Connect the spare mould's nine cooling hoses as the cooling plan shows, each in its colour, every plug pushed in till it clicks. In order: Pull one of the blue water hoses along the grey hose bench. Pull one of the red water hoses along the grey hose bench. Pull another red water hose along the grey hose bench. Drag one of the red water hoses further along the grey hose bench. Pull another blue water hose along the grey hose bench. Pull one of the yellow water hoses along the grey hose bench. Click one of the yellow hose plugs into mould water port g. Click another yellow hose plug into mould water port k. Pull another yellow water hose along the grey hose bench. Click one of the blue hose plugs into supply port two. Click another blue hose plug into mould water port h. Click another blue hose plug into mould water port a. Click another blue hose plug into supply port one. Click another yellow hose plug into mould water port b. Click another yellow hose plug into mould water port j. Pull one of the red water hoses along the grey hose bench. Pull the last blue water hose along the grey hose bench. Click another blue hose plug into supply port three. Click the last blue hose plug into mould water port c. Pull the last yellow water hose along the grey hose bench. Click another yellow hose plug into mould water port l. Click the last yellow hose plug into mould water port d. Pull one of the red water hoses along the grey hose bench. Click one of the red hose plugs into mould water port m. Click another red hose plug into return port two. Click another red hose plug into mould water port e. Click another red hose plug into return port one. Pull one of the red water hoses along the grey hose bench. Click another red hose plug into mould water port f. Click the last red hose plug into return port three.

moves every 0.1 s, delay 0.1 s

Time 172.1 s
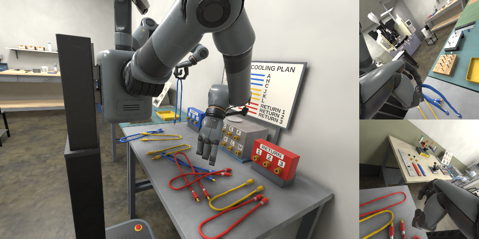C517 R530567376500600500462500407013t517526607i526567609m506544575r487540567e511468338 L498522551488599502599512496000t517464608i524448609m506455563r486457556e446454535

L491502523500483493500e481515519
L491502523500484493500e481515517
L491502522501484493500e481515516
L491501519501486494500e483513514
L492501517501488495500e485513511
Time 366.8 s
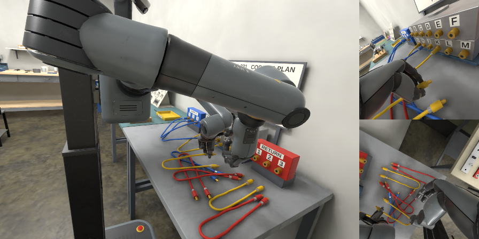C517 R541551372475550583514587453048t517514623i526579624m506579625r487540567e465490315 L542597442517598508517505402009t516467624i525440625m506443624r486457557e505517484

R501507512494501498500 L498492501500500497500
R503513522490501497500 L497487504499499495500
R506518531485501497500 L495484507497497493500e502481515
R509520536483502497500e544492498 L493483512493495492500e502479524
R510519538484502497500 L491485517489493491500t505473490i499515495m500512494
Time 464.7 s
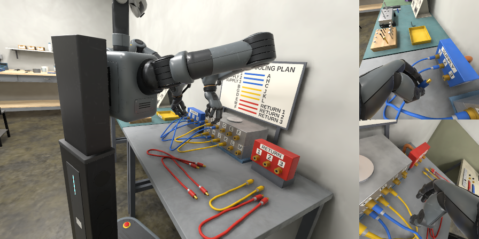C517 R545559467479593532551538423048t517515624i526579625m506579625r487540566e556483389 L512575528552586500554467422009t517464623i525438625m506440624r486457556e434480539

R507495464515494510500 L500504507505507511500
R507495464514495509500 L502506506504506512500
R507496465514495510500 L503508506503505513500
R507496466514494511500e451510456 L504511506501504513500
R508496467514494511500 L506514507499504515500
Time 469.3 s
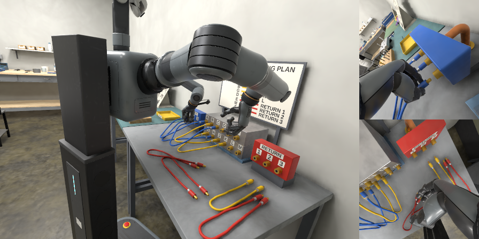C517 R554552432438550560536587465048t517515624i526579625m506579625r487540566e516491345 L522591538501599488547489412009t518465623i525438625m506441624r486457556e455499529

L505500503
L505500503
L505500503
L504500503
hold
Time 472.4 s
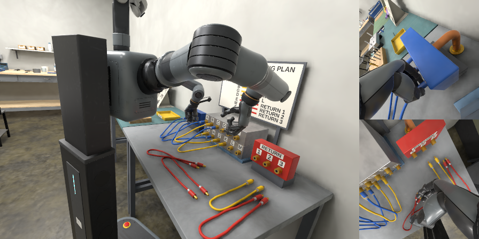C517 R554552432438550560536587465048t517515624i526579625m506579625r487540566e516491345 L527591542507597476545476414008t517465623i525439625m506442624r486457556e454502531

R500500501
Lt504471487i499517494m500512494r500500501
R499500500 L500500500t501488496i500505498m500501498r500502504
Lt500508500i501492499m500488500r500504507
Lt500516501i501488500m500486501r500501507
R500500500 L499496500501500500500t499518501i501487500m500484501r500500506
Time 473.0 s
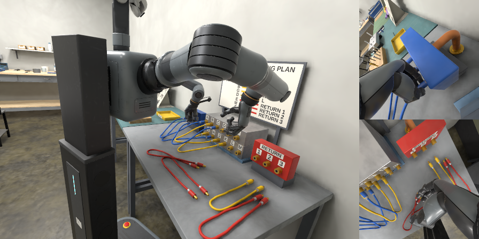C517 R553552432438550560536587465048t517515624i526579625m506579625r487540566e516491345 L527591541507597476545476414016t517468623i525435624m506436623r487460561e453502531

L497488498503499500500i501492500m500492500r500500504
L489484494505499500500t500504500i500497500m500496500
L476484487508499501500
L472487485508499501500
L476492487506499501500t500499500i500501500m500501500e494480501
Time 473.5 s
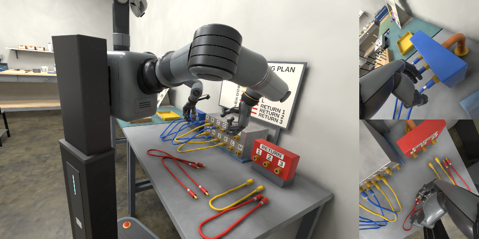C517 R554552432438550560536587465048t517515624i526579625m506579625r487540566e516491345 L520585538506599486546484413041t517482624i526425625m506424624r487460566e449492533

L484496492504499501500
hold
hold
L500501500500500501500
hold
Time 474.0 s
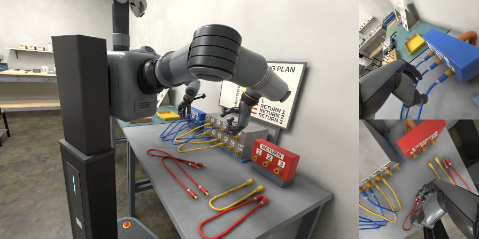C517 R554552432438550560536587465048t517515624i526579625m506579625r487540566e516491345 L515583535506599491547489412040t517482624i526425625m506425624r487460566e449489533

Lt500501500i500498500
Lt500507501i501491502m500509497
Lt500518501i502480502m500522481
Lt500525499i502477500m500529462
Lt500524497i502480497m500520457
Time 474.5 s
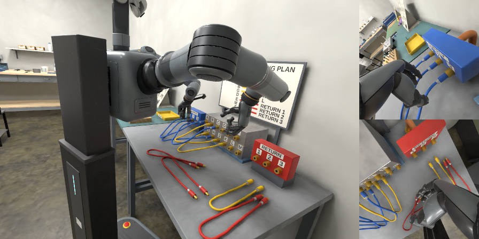C517 R553552432438550560536587465048t517515624i526579625m506579625r487540566e516491345 L515583535505599491547490412050t517493625i527410627m506442613r487460566e449489533

hold
Lm500502490
Lm500501496
Lm500500498
hold
hold
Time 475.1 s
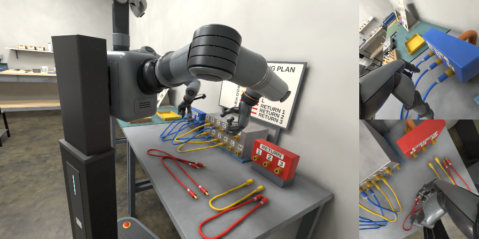C517 R553552432438550560536587465048t517515624i526579625m506579625r487540566e516491345 L515583535505599491547490412070t517512622i529395624m506456575r487460566e449489533

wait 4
L500493499500499500500t500489502i499505501
L500486498500497500500t500484500i499510501
L500485496500492500500t500483497i499512501
L500487493500487500500t500487491i499512497
L500490491501484501500t500488486i499511492
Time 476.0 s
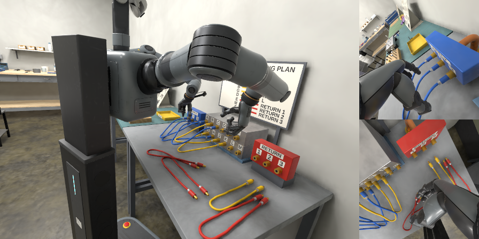C517 R553552432438550560536587465048t517515624i526579625m506579625r487540566e516491345 L515578534506599492555490417047t517495621i528407625m506456575r487460566e449487532

L501493492501483501500t500489488i499512486
L501496492500482501500t500490493i499510487
L500497492500482501500t500490498i499510492
L499497492500483500500t500494499i499510497
L500497492500483500500i499506499
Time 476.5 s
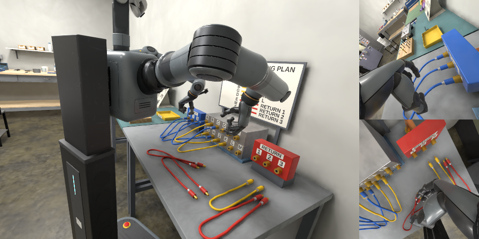C517 R554552432438550560536587465048t517515624i526579625m506579625r487540566e516491345 L515575529507600495579491439021t517479608i526426610m506456575r487460566e453490529

L500497492500482501500i499505500
L500497492500482501500i500504500
L501498493500483500500t500499500i500503500
L501498493500483501500t500497500
L500497494500483501500t501498500i500503499m500500499
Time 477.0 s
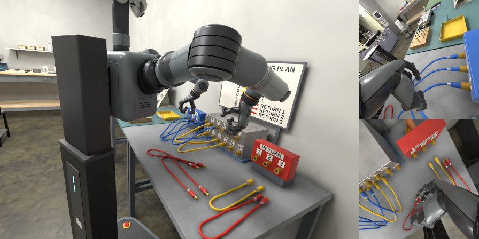C517 R554552432438550560536587465048t517515624i526579625m506579625r487540566e516491345 L516573525507600497595492469015t517476608i526433609m506456575r487460566e456494527

L500497494500482501500t500499500i500500499m500501500
L500498493500482500500t500499499i500502499m500500499
L500497493500483500500t500499500i500499501m500500501
L500496494500483501500i500499501
L500496494500483501500
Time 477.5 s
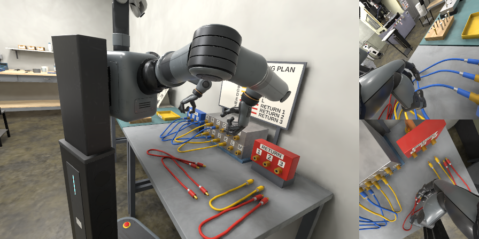C517 R554552432438550560536587465048t517515624i526579625m506579625r487540566e516491345 L516571521507600500600493503012t517474607i526435609m506456575r487460566e457497526

L500497494500483501500
L500496495500485500500
L500497496499489500500
L500498498499493500500
L500499499500497500500
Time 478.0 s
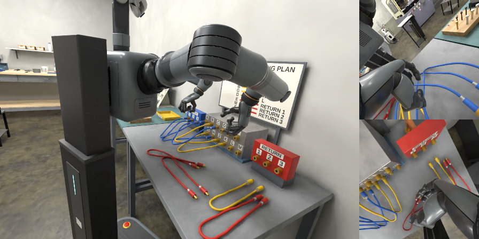C517 R553552432438550560536587465048t517515624i526579625m506579625r487540566e516491345 L516570518505600502595495529012t517474608i526434609m506456575r487460566e457499527

L500499500500499500500
L500500500
hold
B500500499
B500500495
B500500488
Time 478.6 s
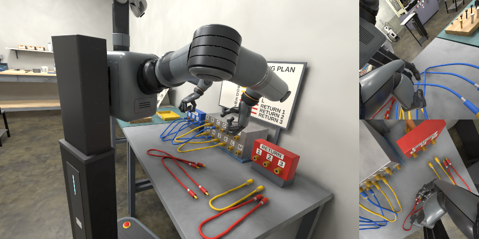C517 R553552432438550560536587465048t517515624i526579625m506579625r487540566e516491345 L516570518505600502595495531012t517474608i526434609m506456575r487460566e457499527

B500500479
R500500498 B500500470
L501499498 B500500462
B500500454
B500500448
